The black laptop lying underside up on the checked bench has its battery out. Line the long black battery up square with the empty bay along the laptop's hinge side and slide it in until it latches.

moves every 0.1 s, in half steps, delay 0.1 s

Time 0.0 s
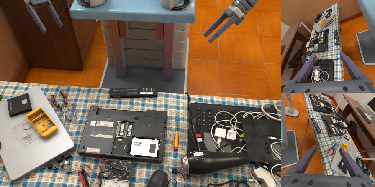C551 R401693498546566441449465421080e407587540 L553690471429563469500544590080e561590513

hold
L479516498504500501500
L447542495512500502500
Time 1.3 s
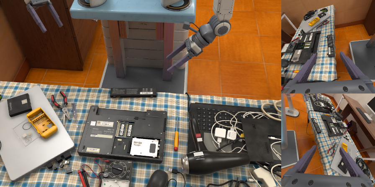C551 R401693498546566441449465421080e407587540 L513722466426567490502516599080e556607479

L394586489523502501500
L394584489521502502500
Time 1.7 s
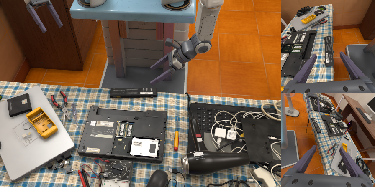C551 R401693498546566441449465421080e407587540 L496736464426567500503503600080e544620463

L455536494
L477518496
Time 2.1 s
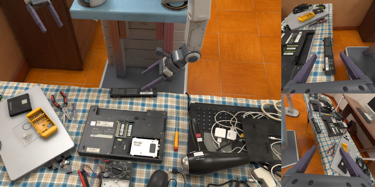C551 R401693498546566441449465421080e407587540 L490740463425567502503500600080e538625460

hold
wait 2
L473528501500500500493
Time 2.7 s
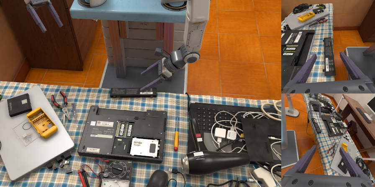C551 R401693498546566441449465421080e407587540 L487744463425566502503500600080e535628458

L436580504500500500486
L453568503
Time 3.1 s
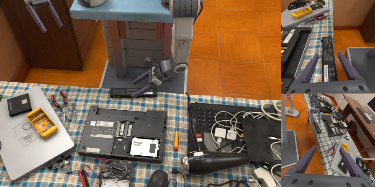C551 R401693498546566441449465421080e407587540 L478755464425566503503500600066e526640453

L494518500
hold
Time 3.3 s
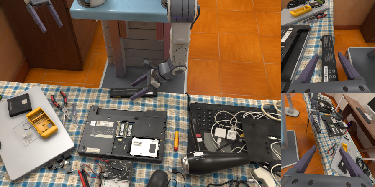C551 R401693498546566441449465421080e407587540 L478757464425566503503500600066e525642452

L500500500500500500460
L500500500500500500460
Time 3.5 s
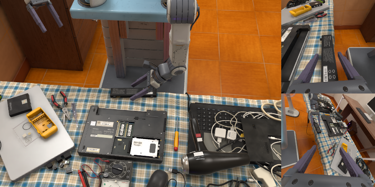C551 R401693498546566441449465421080e407587540 L478758464425566503503500600061e525643452

L500500500500500500460
L500500500500500500490
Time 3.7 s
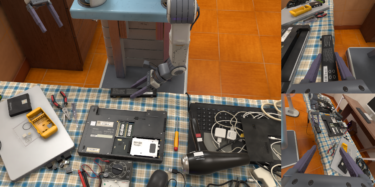C551 R401693498546566441449465421080e407587540 L478758464425566502503500600045e525643452

L500500500500500500490
L500500500500500500490
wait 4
L495480493
L489462485500504500500
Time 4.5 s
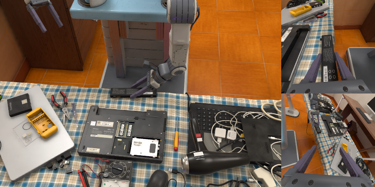C551 R401693498546566441449465421080e407587540 L478757464425566503503500600045e525642452

L471462463500508500500
L457476443500514500500
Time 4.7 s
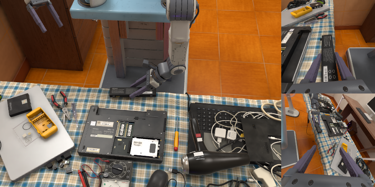C551 R401693498546566441449465421080e407587540 L476754462425567504505500600045e523638453

L450494429500516500500
L451500427499514502500
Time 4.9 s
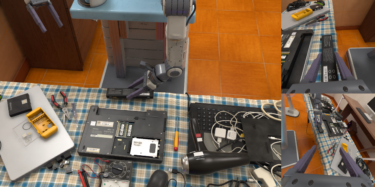C551 R401693498546566441449465421080e407587540 L472753456426567507509499600045e520637454

L466502445499510502500
L481502463
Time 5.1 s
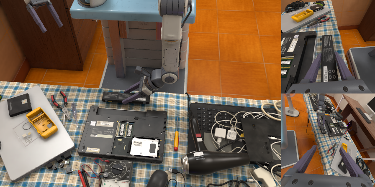C551 R401693498546566441449465421080e407587540 L469753451426566510513500599045e517638454

hold
L498500493
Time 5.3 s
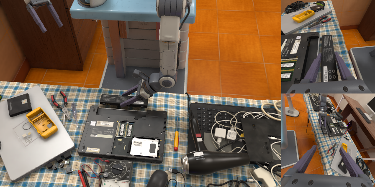C551 R401693498546566441449465421080e407587540 L468754449426566510514500599045e517639454

hold
hold
hold
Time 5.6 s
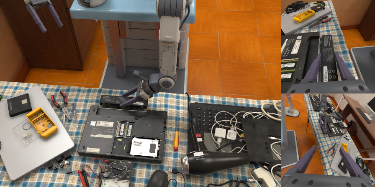C551 R401693498546566441449465421080e407587540 L468754449426566510514500599045e517639454

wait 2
L499500489
L497500476
L494502466
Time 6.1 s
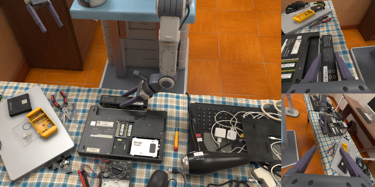C551 R401693498546566441449465421080e407587540 L468754448426566510514500599045e517639454

L495500462
L495500462
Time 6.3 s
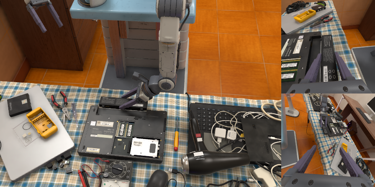C551 R401693498546566441449465421080e407587540 L467754445426566510514500599045e517640453

L495500462
L496500471
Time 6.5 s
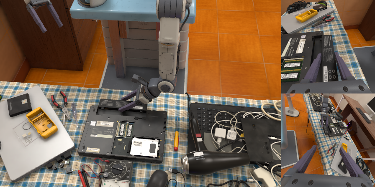C551 R401693498546566441449465421080e407587540 L467754442426566510514500599045e517641453

L496500481
L498500490
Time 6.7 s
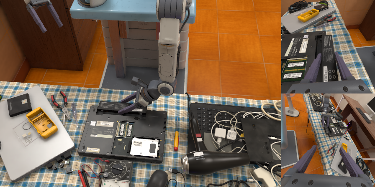C551 R401693498546566441449465421080e407587540 L467754440426566510514500599045e517642453

L498500496500500500510
L500500497500500500506
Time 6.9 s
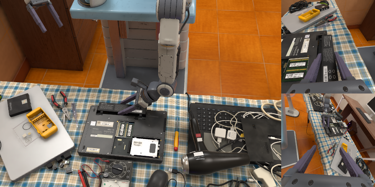C551 R401693498546566441449465421080e407587540 L466754439426566510514500599045e517642453

hold
hold
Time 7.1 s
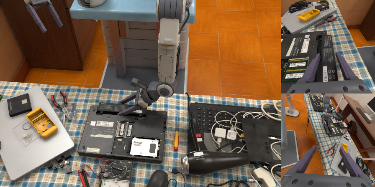C551 R401693498546566441449465421080e407587540 L466754439426566510513500599051e517642453

L500500500497500500500
L502496501485500503500
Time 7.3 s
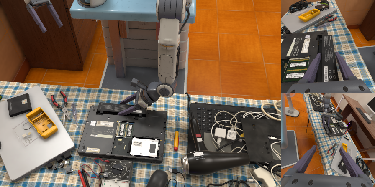C551 R401693498546566441449465421080e407587540 L466754439426566510514500599051e517642453

L502490504469500505500
L503486505458500506500
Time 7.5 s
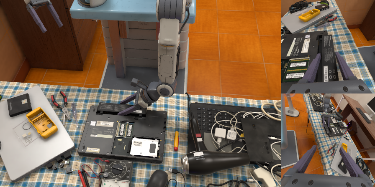C551 R401693498546566441449465421080e407587540 L466754439425566508514504599051e517641453

L503486503454500505500
L502488488462500505500
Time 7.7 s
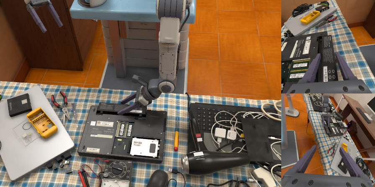C551 R401693498546566441449465421080e407587540 L467753439424565500513516598051e517639454

L499492476473500504500
L498496472486500501500
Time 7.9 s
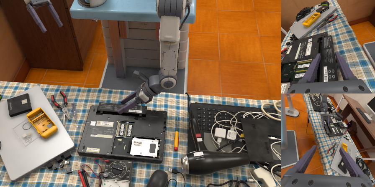C551 R401693498546566441449465421080e407587540 L467752439424564493513526596051e517639454

L497498476
L499500486
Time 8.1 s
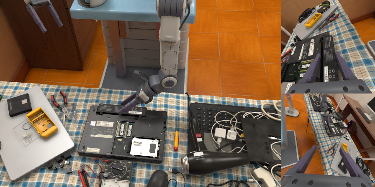C551 R401693498546566441449465421080e407587540 L467752436423563490513530594051e517639454

L500500497
L505500525508500499500
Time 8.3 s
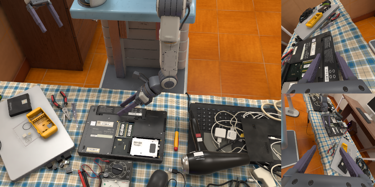C551 R401693498546566441449465421080e407587540 L466752435423563490513530594051e517639454

L510500547517498499500
L508506549517500499500
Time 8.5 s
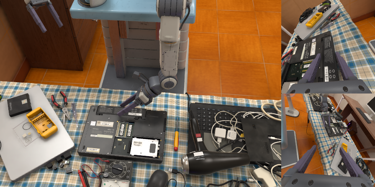C551 R401693498546566441449465421080e407587540 L467752437423564491513529595051e517638454

L505516531
L502522513
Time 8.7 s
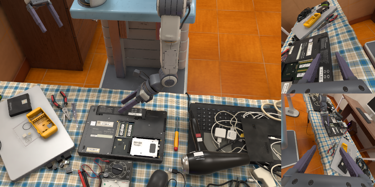C551 R401693498546566441449465421080e407587540 L467752441424564494513524596051e518639454

L502524504501500498500
L502524504
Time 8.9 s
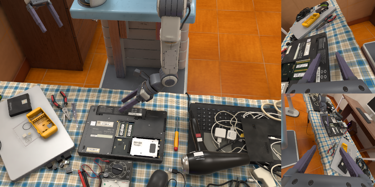C551 R401693498546566441449465421080e407587540 L467753441423564494513524596051e518639454

hold
hold
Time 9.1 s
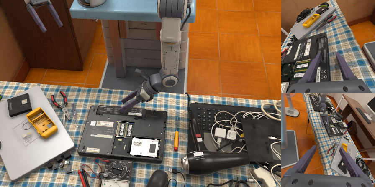C551 R401693499546566441449465421080e407587540 L467753441423563494513525596052e518640453

L502498507
L508470506508500494519
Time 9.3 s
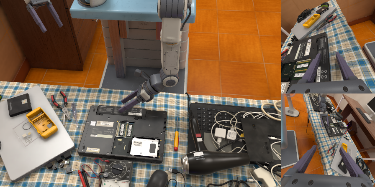C551 R401693499546566441449465421080e407587540 L467753441422563493512526596052e518640453

L526440504511500493500
L545416496511500496510
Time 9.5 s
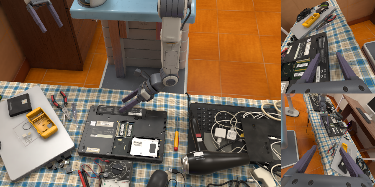C551 R401694498546566441449465421080e407588540 L468751442424564494513523596071e519636455

L556420495511500496500
L551438496510500498500
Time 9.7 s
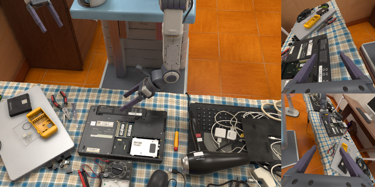C551 R401693498546566441449465421080e407587540 L472744441424565496513521597080e523629457

L533460499
hold
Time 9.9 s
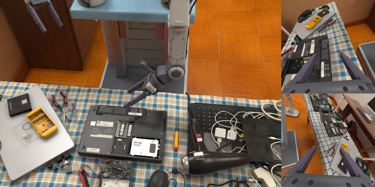C551 R401693498546566441449465421080e407587540 L476739441425566498513518598080e525625459

hold
hold
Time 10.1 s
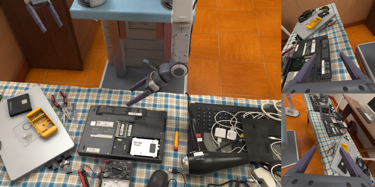C551 R401693498546566441449465421080e407587540 L477738441425566498513517598080e526624459

hold
hold
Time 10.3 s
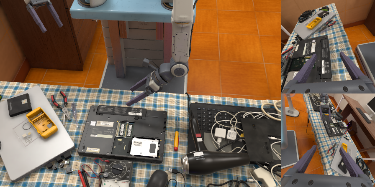C551 R401693498546566441449465421080e407587540 L477738441425566498513517598080e526624459

hold
hold
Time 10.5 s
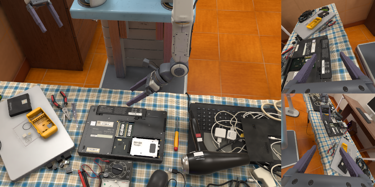C551 R401693498546566441449465421080e407587540 L477737441425566498513517598080e526624459

hold
hold
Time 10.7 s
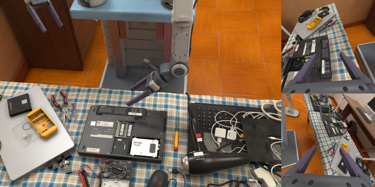C551 R401693498546566441449465421080e407587540 L477738441425566498513517598080e526624459

hold
hold
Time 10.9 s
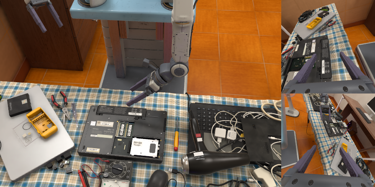C551 R401693498546566441449465421080e407587540 L477738441425566498513517598080e526624459

done
